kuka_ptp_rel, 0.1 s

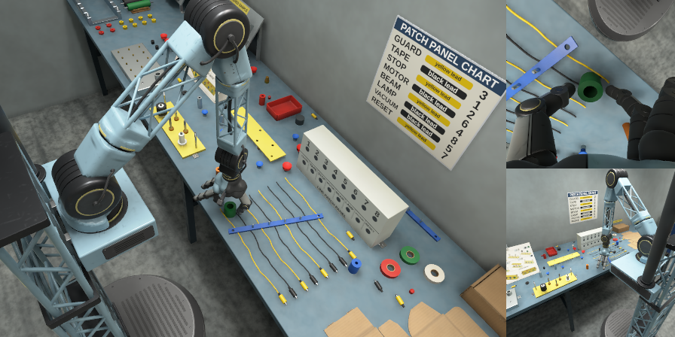R joints 2 43 1 136 -26 1 -97, 484 -13 49, 0 0 -100, -53 85 0, 55, tips 0 -40 176, 30 124 157, 0 38 178, -30 124 157. Torso joints 673. Base. Camera 20 -698 1228, 41 51 -76, 82 -57 6

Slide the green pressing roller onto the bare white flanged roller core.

GRIP(46.5)
SET_thumb({thumb_x 0.0, thumb_y 2.1, thumb_z 0.1})
SET_middle({middle_x 0.0, middle_y -2.6, middle_z 0.1})
